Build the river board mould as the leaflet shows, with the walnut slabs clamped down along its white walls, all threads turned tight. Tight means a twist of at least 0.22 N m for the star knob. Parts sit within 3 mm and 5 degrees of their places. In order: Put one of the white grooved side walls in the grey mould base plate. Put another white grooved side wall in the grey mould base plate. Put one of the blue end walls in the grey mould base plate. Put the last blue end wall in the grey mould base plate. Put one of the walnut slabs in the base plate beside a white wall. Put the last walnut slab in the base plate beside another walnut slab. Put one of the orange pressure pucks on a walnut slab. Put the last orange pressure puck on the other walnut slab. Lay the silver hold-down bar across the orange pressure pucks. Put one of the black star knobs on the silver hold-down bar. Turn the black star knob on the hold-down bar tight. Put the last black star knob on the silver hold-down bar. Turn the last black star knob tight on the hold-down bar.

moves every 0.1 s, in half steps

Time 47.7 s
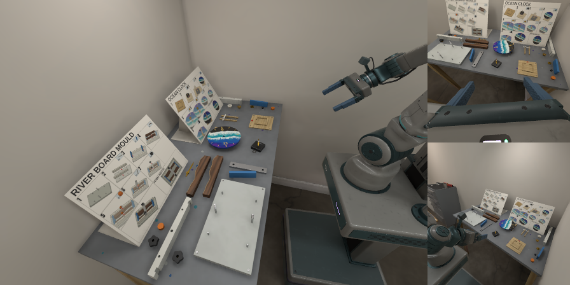C542 R612614427419559508505494600110e649531350

hold
B504500497
B515500491
B530499481
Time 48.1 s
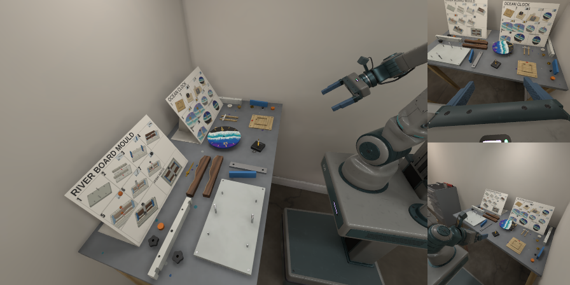C542 R610614429419559509506494600110e647531350

B545499472
B555498466
B561498463
B562498461
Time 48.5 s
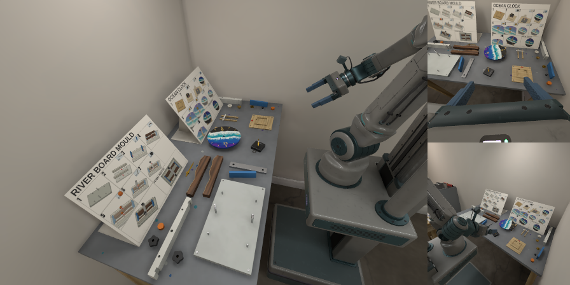C542 R594614438421559517516494598110e625531356

B559498465
B551498469
B539499476
B524500487
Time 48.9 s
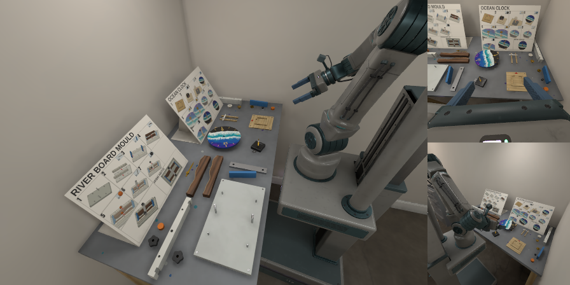C542 R581614447423559523524494597110e604531363

hold
hold
hold
hold
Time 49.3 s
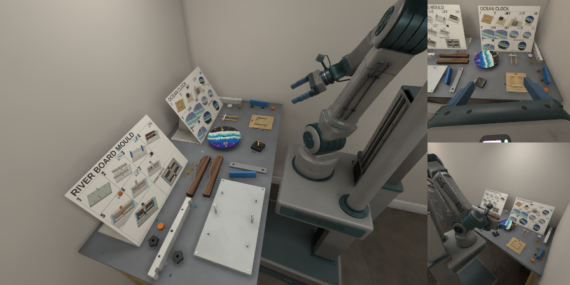C542 R581614448423559523524494597110e602531364

hold
hold
R490506512499486496460
R475514526498472491460
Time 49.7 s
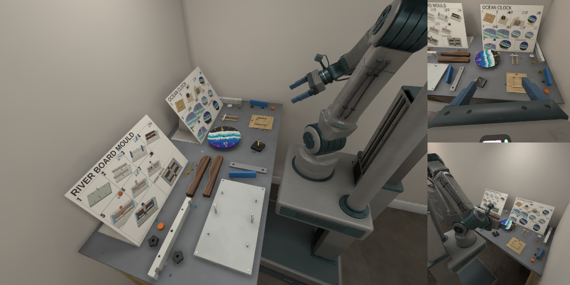C542 R579614449422560519519493598086e602531366

R463524542496456487460
R457530550496446484472
R451532556497440481500
R449534560498438480500
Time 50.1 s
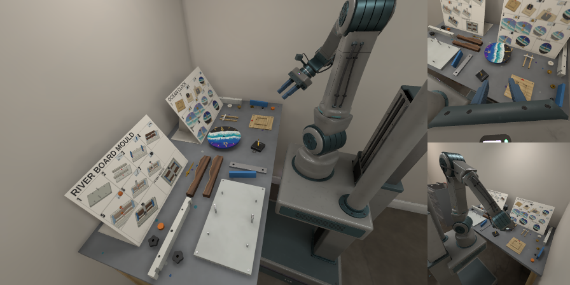C542 R570621459429569488480496598043e595529393

R452532560501438480500
R455532560504438480500
R455532563507438480500
R455532563508436482500
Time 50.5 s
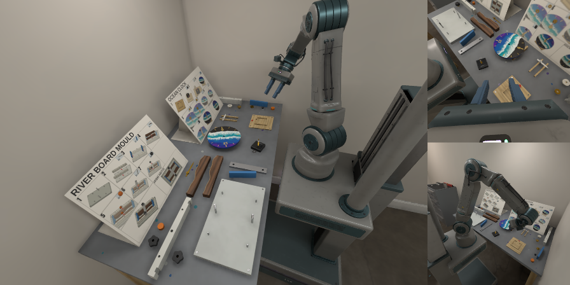C542 R561627472451579462438500579043e583534417

R455532566509436483500
R456532567512438484500
R457532569515438487500
R457532569516438488500
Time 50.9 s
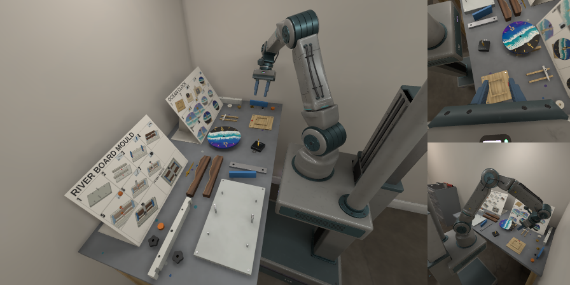C542 R552634486480586453410503543043e571544432

R456532573516438488500
R454532574519438488500
R453532576522438491500
R454532577522436494500
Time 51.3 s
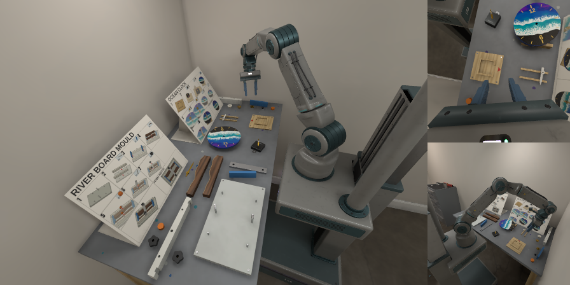C542 R543640501506592462400507501043e560555442

R454532580520436495500
R452532581521438497500
R450530581523438501500
R450530581522438504500
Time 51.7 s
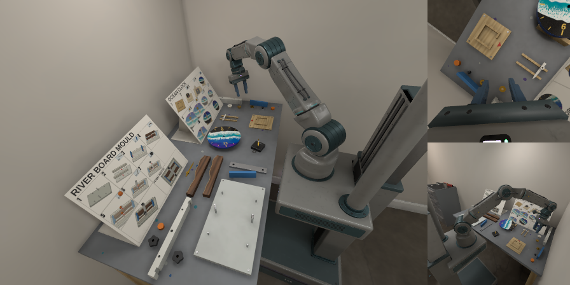C542 R533647518520596481410511458043e552566449

R448530583522436507500
R445530582521436508500
R444528581521436511500
R445530582519438512500
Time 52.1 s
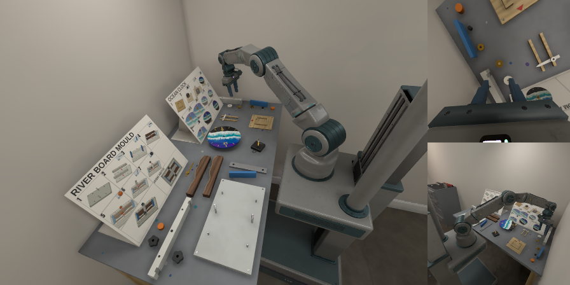C542 R521653534518598503437514424043e548576454

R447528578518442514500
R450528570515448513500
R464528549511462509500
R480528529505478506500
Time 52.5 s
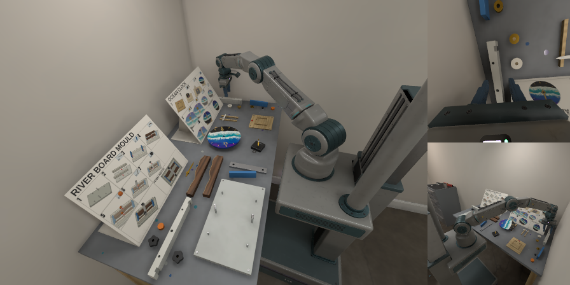C542 R512660547508599515463517409043e548586460

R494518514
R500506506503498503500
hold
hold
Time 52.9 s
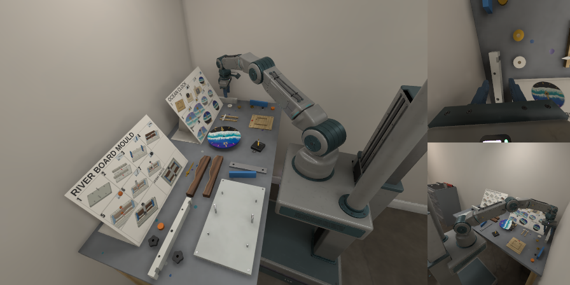C542 R512661548506598516465517408043e548588461

hold
hold
R497502506505498506494
R492504515509496513500
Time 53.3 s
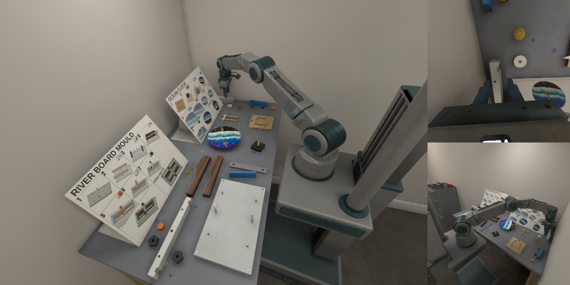C542 R511662548503598519465519408037e548587461

R489504521515494522500
R486506523517494525500
R488510522516494523500
R486516518512496516500
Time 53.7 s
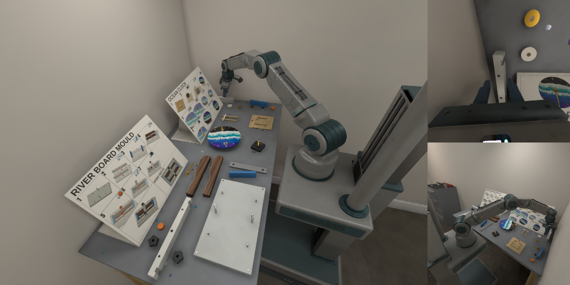C542 R508663553487595528466523409037e553581460

R488528514507498510500
R485538508
R488540505
R490536504
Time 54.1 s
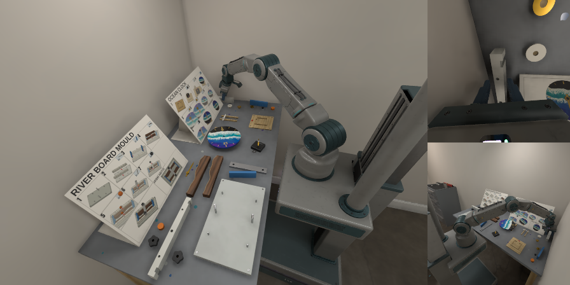C542 R506671555484594530465523409037e553585462

R496520501
hold
hold
R500500500500500500462
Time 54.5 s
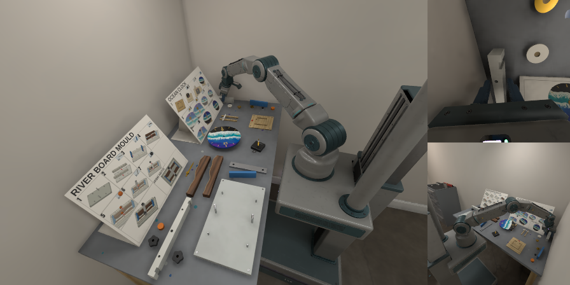C542 R506672555484594530465523409037e552587463

hold
hold
hold
hold
hold
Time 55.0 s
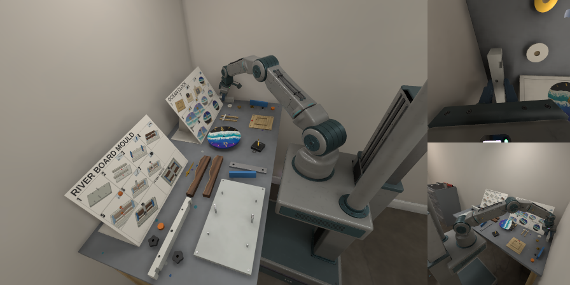C542 R505672555484594530465523409023e552587463

R506484495
R515464489
R525446483
R535448479
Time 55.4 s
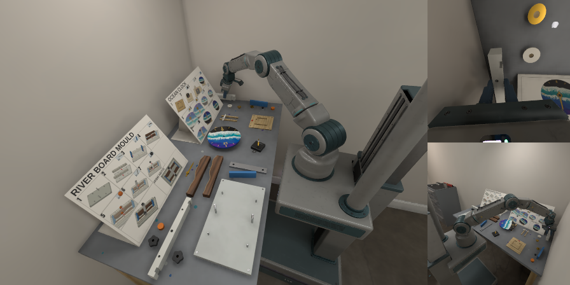C542 R509665552484594530466523409022e554581461

R554460473
R576470468
R595476462
R602478458
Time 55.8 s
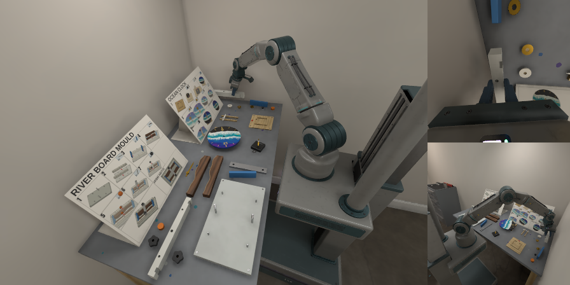C542 R525659545484594530465523409022e563567455

R600482458
R591482460
R572486469
R551490478
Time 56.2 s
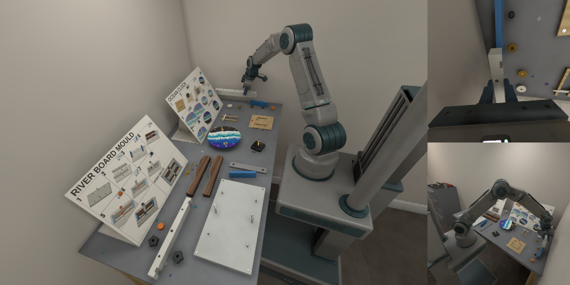C542 R542656538484594530466523409022e575556449

R527494488
hold
hold
hold
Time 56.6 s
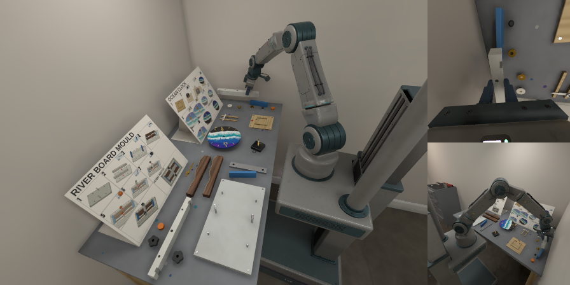C542 R544655537484594530465523409022e577554448

hold
R519494482501506501500
R536490462501510501500
R547484433500516503500
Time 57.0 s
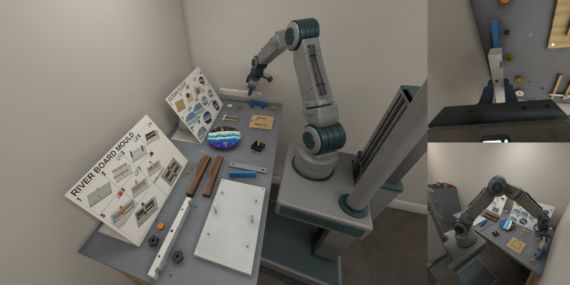C542 R549654532485594531461523411022e578551445

R541484414497520503500
R520486398496522501500
R498488388496524501500
R480490386499522501500
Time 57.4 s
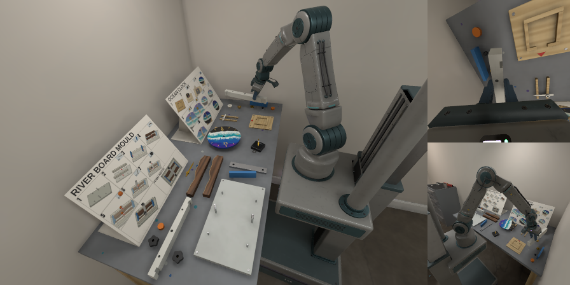C542 R553652511489594531446521418022e578541430

R472492387499522501500
R470492387497522503500
R468492388497522503500
R468492388497520503500
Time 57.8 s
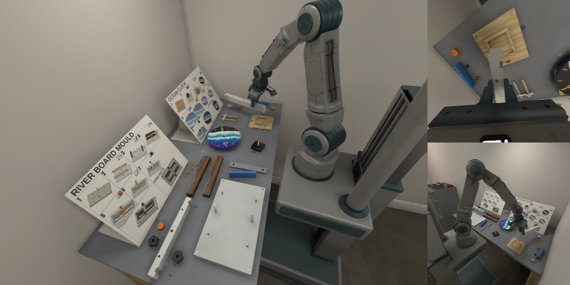C542 R547650488493595532434520427022e575534413

R465492388497520503500
R464492389497522503500
R461494389497522503500
R461496389497522503500
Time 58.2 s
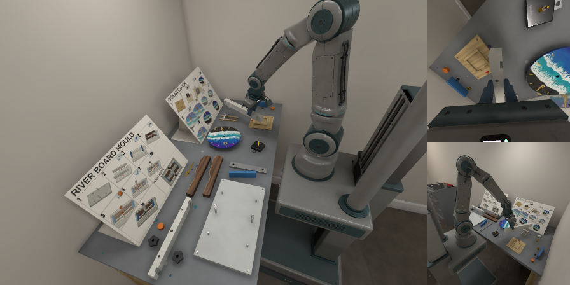C542 R539649465497595531424517438022e578531399

R460496391498522504500
R460494391498522504500
R460494391497522503500
R457496390497520503500
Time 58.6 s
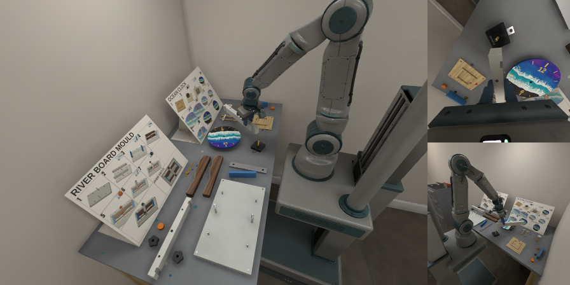C542 R532648443500595530415516450022e583529391

R457496390498520504500
R460496391498522504500
R463496388498522504500
R464498387497522503500
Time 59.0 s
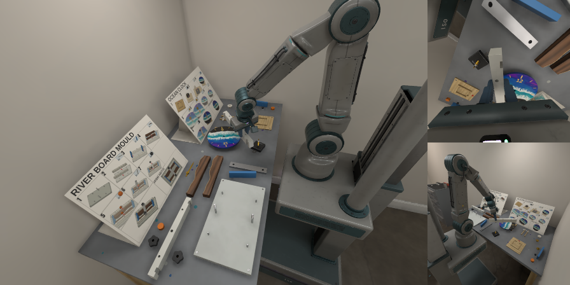C542 R524647421502596530408513464022e583529387

R468498385497522503500
R473496384498522504500
R477496383498522504500
R480498383498522504500
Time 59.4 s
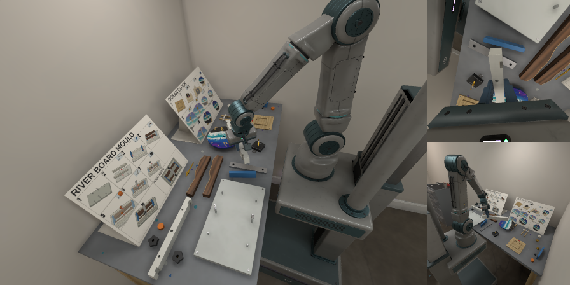C542 R519647397505596528403511479022e580529385

R481498382497522503500
R487498382499522501500
R491498381499522501500
R491498381498522504500
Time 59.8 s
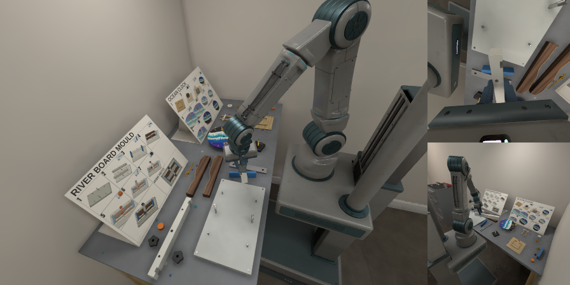C542 R517646373508596527401510495022e574530381

R494496381498520504500
R497496381500520503500
R497498381499522501500
R495498382499522501500
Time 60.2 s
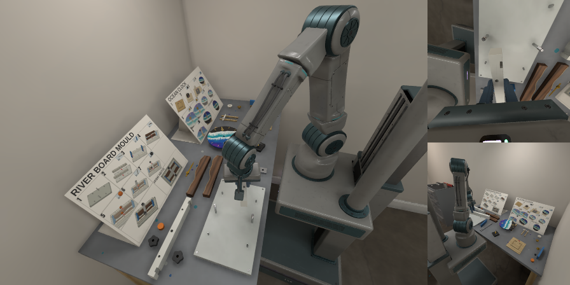C542 R516646349510596526401508510022e566533375

R497498384500522503500
R497496384500520503500
R497498384500520503500
R496498392500520503500
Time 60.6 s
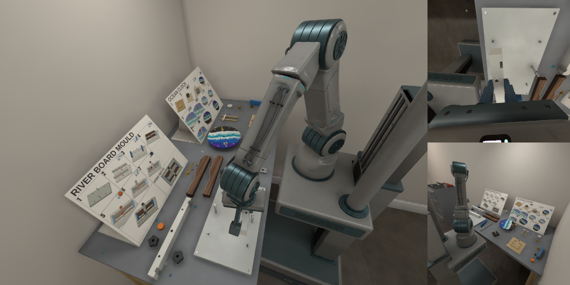C542 R515645325512596524403506525022e557537366

R497500405500518503500
R497510435500512500500
R499522463500506500500
R499518487
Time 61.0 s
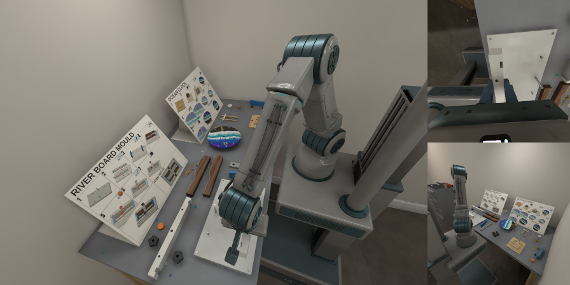C542 R515648313513596523405505532022e551542359

hold
R501498501
hold
hold
R501500504503500500500
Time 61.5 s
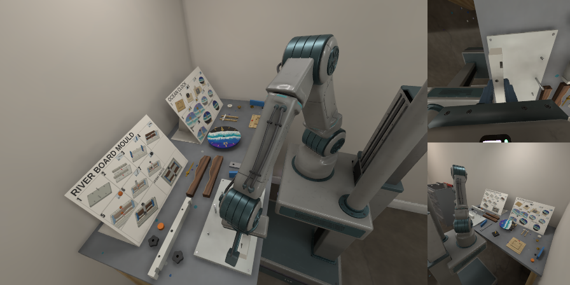C542 R515649313513596523405505532022e551542358

R501502507
R501504507504498499500
R501504507506498500500
R501506504
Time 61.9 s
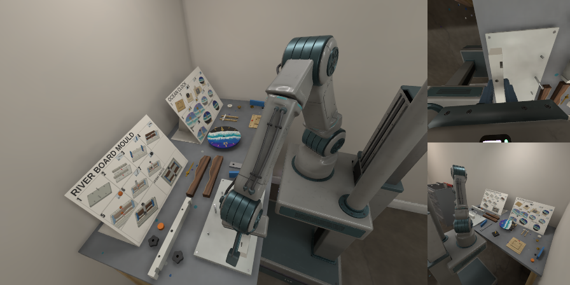C542 R515650315512596526405503531022e551542358

R503508503
R501510501
R499512501
R500510500
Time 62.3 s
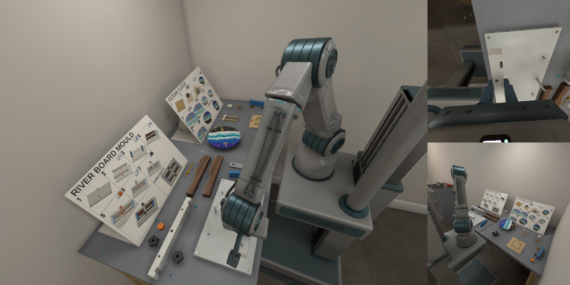C542 R515652315512596526405503531022e550543357

R501510501
R501510501
R499510501
R499510501
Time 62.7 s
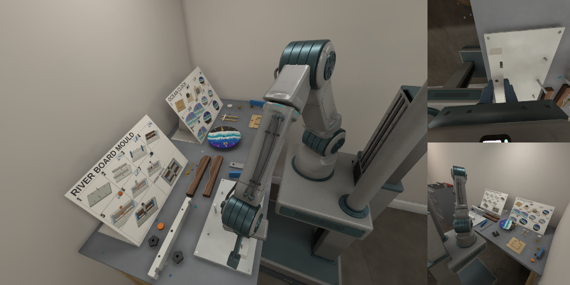C542 R515654315512596526405503531022e549544356

R500510500
R501510501
R501510501
R501510501
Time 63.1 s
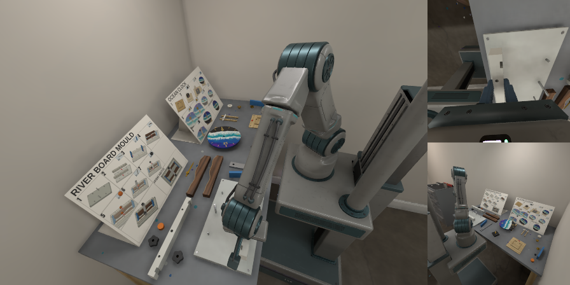C542 R515657315512596526405503531022e548545355

R500510500
R500510500
R500510500e502502490
R501510501e505502487
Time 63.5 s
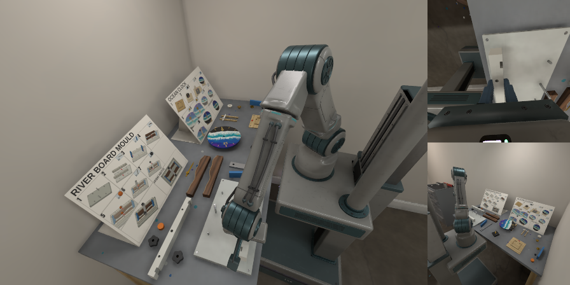C542 R515659315512596526405503532022e547545354

R501510499e505502487
R500510500e500504492
R500510500e497504494
R501510501e496504496
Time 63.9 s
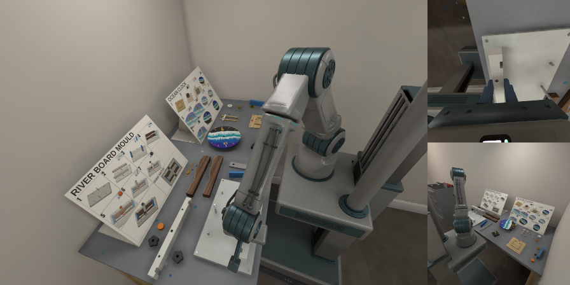C542 R515662315512596526405503531022e548546352

R501510501e496504496
R500510500e499504493
R500510500e502504490
R500510500e505502487
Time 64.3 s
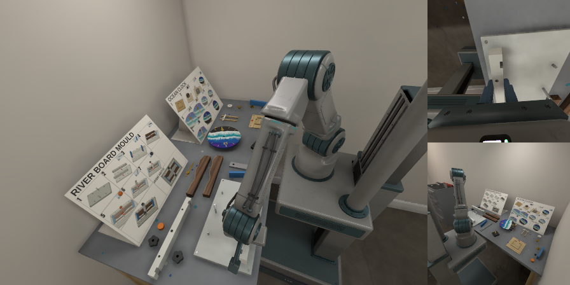C542 R515664315512596526405503531022e547547351

R501510501e505502487
R500510500e502504490
R500510500e497504494
R500510500e496504496
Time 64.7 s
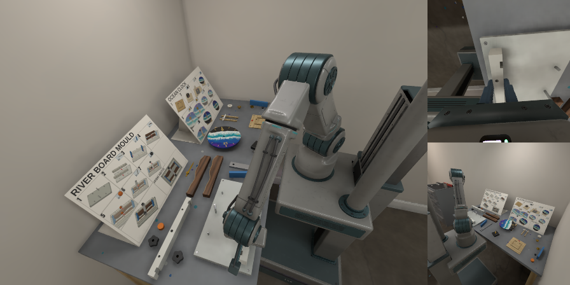C542 R515666315512596526405503531022e548548349

R501510501
hold
R500498500
hold
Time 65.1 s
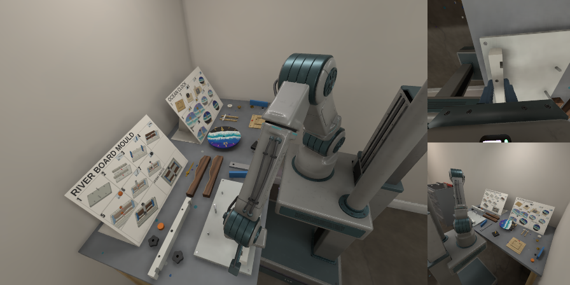C542 R515667315512596526405503531022e547548348

hold
hold
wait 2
R501500501500500500514
hold
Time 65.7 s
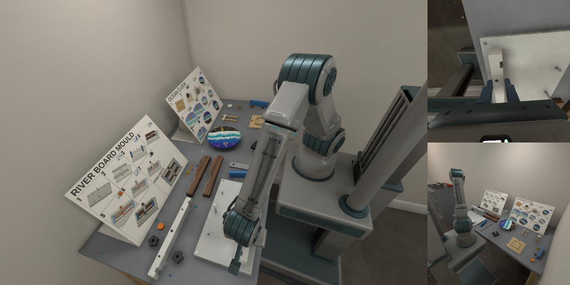C542 R515667315512596526405503531036e547548349

hold
hold
R500492500
R500472500
R493454501
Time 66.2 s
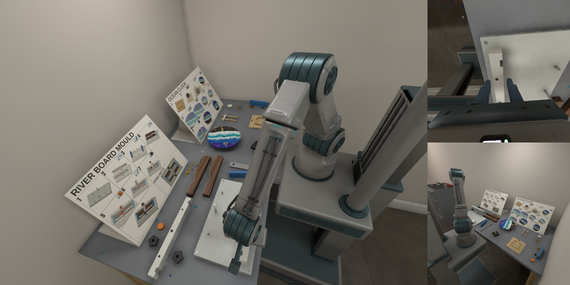C542 R515665315512596526405503531036e548547349

R470454506496500501500
R442468510491500502508
R413484515490502504500
R396494517488502505500
